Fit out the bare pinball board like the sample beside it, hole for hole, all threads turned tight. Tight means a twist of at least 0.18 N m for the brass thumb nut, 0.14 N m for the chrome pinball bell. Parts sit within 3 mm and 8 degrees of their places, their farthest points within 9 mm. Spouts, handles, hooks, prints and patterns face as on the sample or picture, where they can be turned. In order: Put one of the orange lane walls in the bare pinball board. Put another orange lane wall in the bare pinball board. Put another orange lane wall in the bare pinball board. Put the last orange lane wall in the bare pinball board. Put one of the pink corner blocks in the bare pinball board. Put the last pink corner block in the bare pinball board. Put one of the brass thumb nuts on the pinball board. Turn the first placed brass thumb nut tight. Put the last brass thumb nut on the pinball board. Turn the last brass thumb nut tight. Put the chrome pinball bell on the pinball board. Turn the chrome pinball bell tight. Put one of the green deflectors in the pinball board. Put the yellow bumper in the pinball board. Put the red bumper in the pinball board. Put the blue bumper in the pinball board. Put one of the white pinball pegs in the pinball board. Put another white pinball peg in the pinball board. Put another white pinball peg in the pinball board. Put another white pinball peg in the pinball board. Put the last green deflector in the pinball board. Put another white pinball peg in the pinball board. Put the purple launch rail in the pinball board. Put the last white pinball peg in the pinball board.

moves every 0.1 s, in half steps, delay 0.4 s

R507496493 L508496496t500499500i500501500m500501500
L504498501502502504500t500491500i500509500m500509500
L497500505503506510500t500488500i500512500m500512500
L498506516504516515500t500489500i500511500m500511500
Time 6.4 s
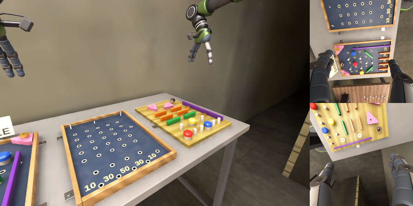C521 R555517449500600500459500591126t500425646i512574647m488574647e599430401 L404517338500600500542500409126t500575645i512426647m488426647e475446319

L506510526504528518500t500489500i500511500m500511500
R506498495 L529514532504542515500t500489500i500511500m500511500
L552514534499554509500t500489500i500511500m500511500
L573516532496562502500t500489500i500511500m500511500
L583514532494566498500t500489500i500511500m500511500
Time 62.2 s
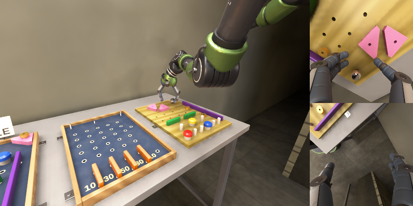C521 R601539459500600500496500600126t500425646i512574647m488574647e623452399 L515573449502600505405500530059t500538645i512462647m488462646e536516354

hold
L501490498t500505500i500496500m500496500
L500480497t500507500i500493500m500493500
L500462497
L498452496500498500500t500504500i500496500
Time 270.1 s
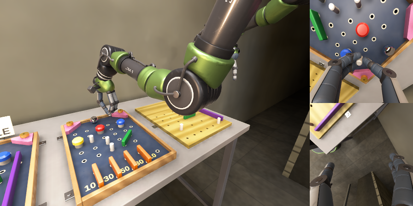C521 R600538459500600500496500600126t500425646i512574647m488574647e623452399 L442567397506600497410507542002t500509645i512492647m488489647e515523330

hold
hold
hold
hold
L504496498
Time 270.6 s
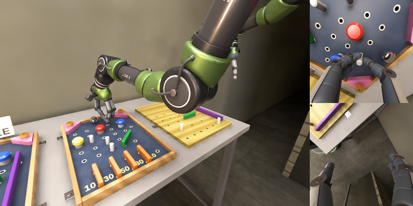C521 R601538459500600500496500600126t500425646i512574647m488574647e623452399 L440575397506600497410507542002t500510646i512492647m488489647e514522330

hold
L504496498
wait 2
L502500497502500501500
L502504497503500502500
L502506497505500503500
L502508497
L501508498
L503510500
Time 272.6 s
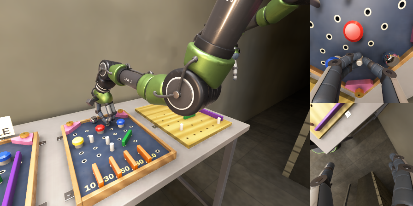C521 R601538459500600500496500600126t500425646i512574647m488574647e623452399 L440579397504600499410504542001t500509645i512492646m488490646e515523329

hold
hold
L504498498t500492497i500506498m500507498
hold
Lt500493497i500505498m500505498
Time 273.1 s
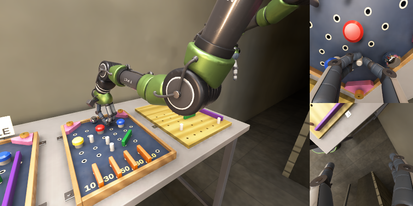C521 R601538459500600500496500600126t500425646i512574647m488574647e623452399 L440579397504600499410505542001t500509645i512492646m488490646e515523329

L504498498t500497499i500502499m500502499
L504496498t500501500i500499500m500499500
Lt500502500i500498500m500498500
Lt500503500i500496500m500497500
Lt500504500i500495500m500496500
Lt500507500i500491500m500493500
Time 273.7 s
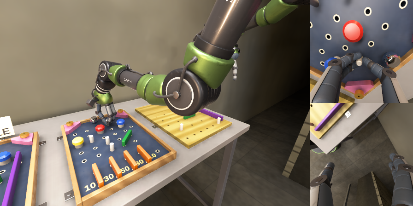C521 R601538459500600500496500600126t500425646i512574647m488574647e623452399 L440579397504600499410505542001t500509645i512492646m488490646e515523329

Li500491500
Lt500501500i500497500m500501500
L500492497t500505500i500495500m500497500
L500486497i500497500
L504468498
L508450499
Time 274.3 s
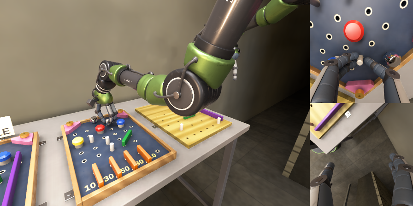C521 R601538459500600500496500600126t500425646i512574647m488574647e623452399 L441579397504600499410505542016t500517646i512484646m488483647e515523329

L523442502500504500500
L544448507500508500500
L575464512500512500500
L602480516500514500500
L619492518502516501500
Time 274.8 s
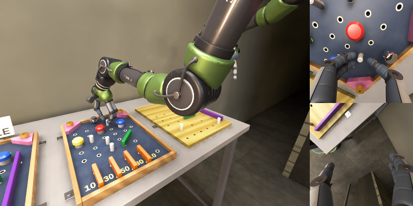C521 R601538459500600500496500600126t500425646i512574647m488574647e623452399 L441574397504600499410504542025t500522646i512480646m488480647e515523329

L627498521502518501500
L629498522502520501500
L630498524500520500500
L630500521500520500500
L630500521500520500500
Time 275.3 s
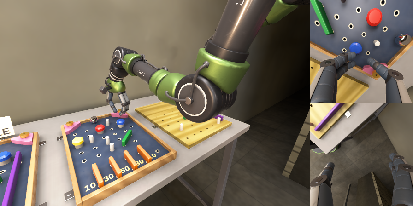C521 R601538459500600500496500600126t500425646i512574647m488574647e623452399 L457567400504600499413504550025t500522646i512479646m488480647e523526325

L630500521502520501500
L629498522502520501500
L630498521502518501500
L629496522502518501500
L629498522501520498500
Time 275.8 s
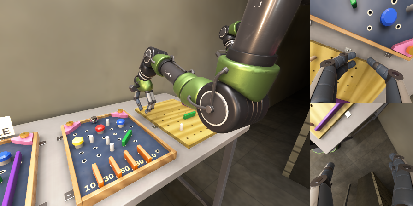C521 R601538459500600500496500600126t500425646i512574647m488574647e623452399 L486568406502600499422503563025t500522646i512479646m488480647e533528318

L629500522501520498500
L625500520501518498500
L617500519502518501500
L594506515502514501500
L566518510500510500500
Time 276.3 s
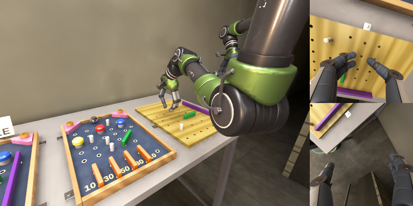C521 R601538459500600500496500600126t500425646i512574647m488574647e623452399 L512567411500600499431501572025t500522646i512479646m488480647e538529314

L538536505501506498500
L516554502
L506554499
L501540498
L500522497
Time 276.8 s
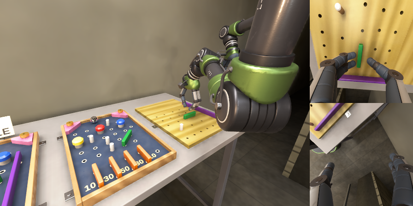C521 R601538459500600500496500600126t500425646i512574647m488574647e623452399 L538569416499600500442500581025t500522646i512479646m488480647e540528316

hold
hold
L501498498
hold
Lt500499500i500501500m500501500
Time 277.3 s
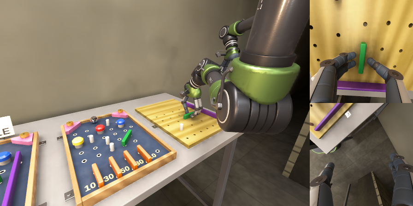C521 R601538459500600500496500600126t500425646i512574647m488574647e623452399 L540578416500600500443500582025t500522646i512479646m488480647e540528316

L500500500t500495500i500505500m500505500
hold
Lt500495500i500505500m500505500
L500500500t500495500i500505500m500505500
Lt500495500i500505500m500505500
Lt500495500i500505500m500505500
Lt500495498i500503499m500503499
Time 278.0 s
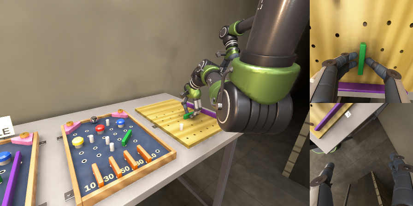C521 R601538459500600500496500600126t500425646i512574647m488574647e623452399 L540579416500600500443500582017t500518646i512483647m488484647e540528316

Lt500487494i500509496m500510496
L500494497t500480489i500515493m500515493
L500488497t500482490i500514493m500515493
L500470497t500481490i500515493m500517492
L500448497500498500500i500516492
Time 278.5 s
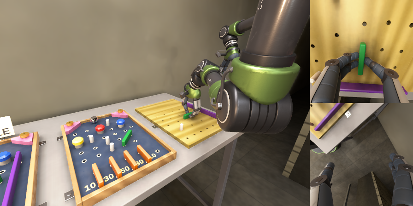C521 R601538459500600500496500600126t500425646i512574647m488574647e623452399 L540579417500600500443500582010t500514646i512487647m488487647e540528316

L491432491500492500500
L478428482500484500500m500517492
L457442467500470500500
L436462455498456499500
L420482443498446499500
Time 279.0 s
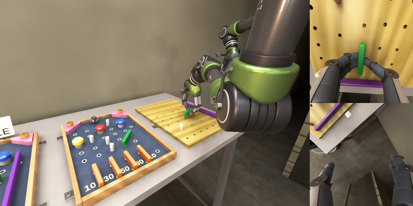C521 R601538459500600500496500600126t500425646i512574647m488574647e623452399 L539573416500600500442500582007t500512644i512487646m488488646e540528316

L413494439498440499500
L412498438497438500500
L412498438497438500500
L412498438498438499500
L410498436498438499500
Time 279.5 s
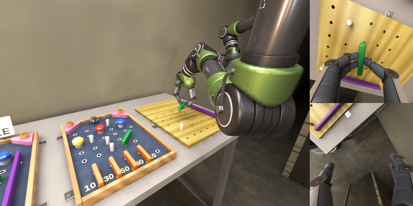C521 R601538459500600500496500600126t500425646i512574647m488574647e623452399 L529564409501600500424501565007t500512644i512487646m488488646e539529313

L410500436498438499500
L411500435498440499500
L413498436500440500500
L412498438500440500500
L412498438500438500500
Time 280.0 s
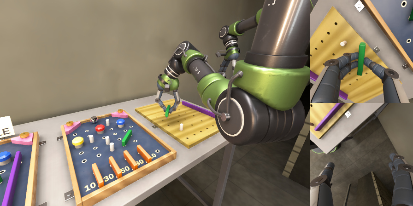C521 R601538459500600500496500600126t500425646i512574647m488574647e623452399 L507564394503600500402503518007t500512644i512487646m488488646e538529308

L412498438500438500500
L412498438500438500500m500518491
L412498438502438501500
L413498436503438502500
L413498436503440502500
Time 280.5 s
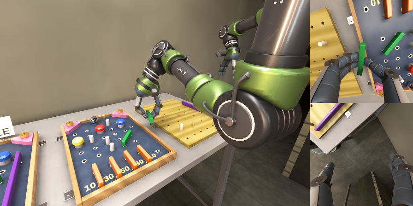C521 R601538459500600500496500600126t500425646i512574647m488574647e623452399 L487564380504600502404504471007t500512644i512487646m488488646e538529308

L413498436503440502500
L412498438503440502500
L412498438505438503500
L413498436503438502500
L418504439503442502500
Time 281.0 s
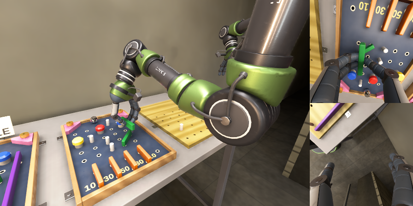C521 R601538459500600500496500600126t500425646i512574647m488574647e623452399 L467564366502600506428506431007t500512644i512488646m488488646e534529311

L426514445503448502500
L444532458501460498500
L464548472494474491500
L482550485494486488500
L495538494
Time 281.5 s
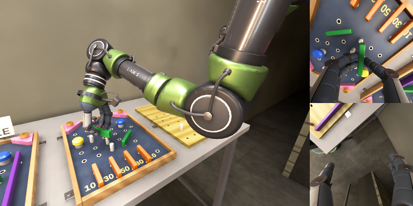C521 R601538459500600500496500600126t500425646i512574647m488574647e623452399 L447564353498600509467508406007t500512644i512488646m488488646e525527315

L500522497
hold
hold
hold
hold
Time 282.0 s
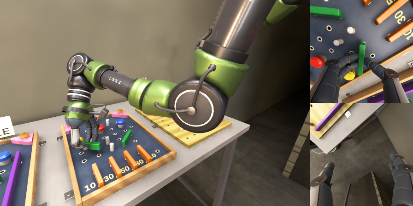C521 R601538459500600500496500600126t500425646i512574647m488574647e623452399 L441573348502600507483507402007t500512644i512488646m488488646e517526318

L501502498498502499500
L500508500496504499500
L500510500
L501512498
L501510498
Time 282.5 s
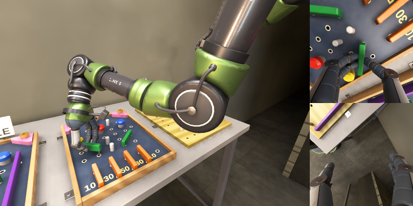C521 R601538459500600500496500600126t500425646i512574647m488574647e623452399 L441575348502600507483507402007t500512644i512488646m488488646e517526318

L502512497
L501512498
L501516498t500483492i500517493
L503520500
L503516500
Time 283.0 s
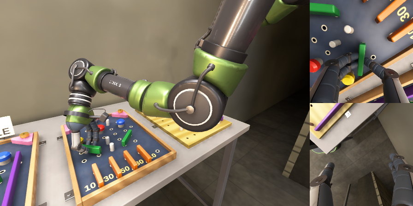C521 R601538459500600500496500600126t500425646i512574647m488574647e623452399 L440577348502600505482505402007t500512644i512488646m488488646e517525318

L504514498
L504518498
L502522497
L501526498
L503530500t500480490i500515494m500516494
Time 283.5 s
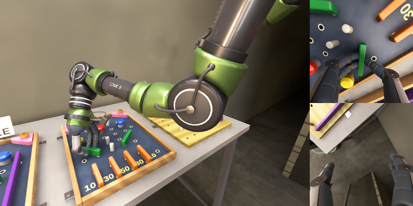C521 R601538459500600500496500600126t500425646i512574647m488574647e623452399 L440579348502600505482505402007t500512644i512488645m488488645e517525318

L500500500
L501500498
hold
L501502498
hold
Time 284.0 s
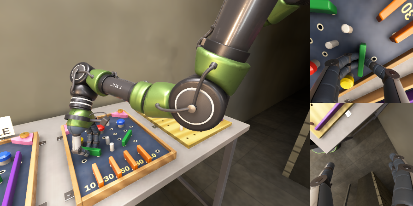C521 R601538459500600500496500600126t500425646i512574647m488574647e623453398 L440580348501600505482505402007t500512643i512488645m488488645e516525319

hold
L503500500t500487494i500510496m500511496
Lt500497499i500503499m500503499
Lt500501500i500499500m500499500
Lt500502500i500497500m500497500
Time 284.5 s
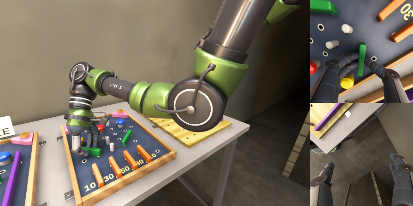C521 R601538459500600500496500600126t500425646i512574647m488574647e623452399 L440580348502600505482505402007t500512644i512488646m488488646e517525318

L502500497t500503500i500496500m500496500
hold
hold
L503490500t500501500i500498500m500498500
L503480500t500502501m500498501
